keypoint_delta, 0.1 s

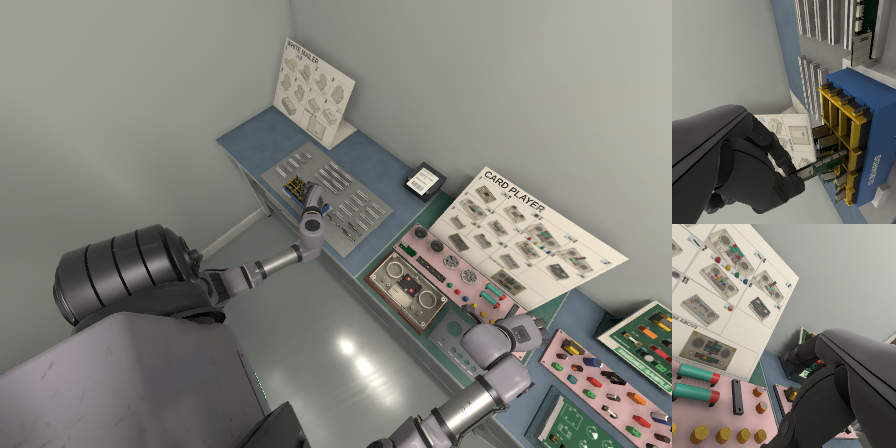R 488 731 31, 39 92 3, 89 -38 26, 96, tips 15 -12 123, 26 105 124, 5 106 125, -16 106 122, -40 102 103. L -115 733 475, -64 37 67, -73 -1 -69, 0, tips 22 -38 124, 21 -53 124, 5 -36 72, -11 -33 67, -26 -32 63. Base. Camera 869, 0 90 43, 100 0 0

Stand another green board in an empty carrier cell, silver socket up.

R500500500 L500530500497500497504500503t500492498i499507497m500500500r500500500l500500499
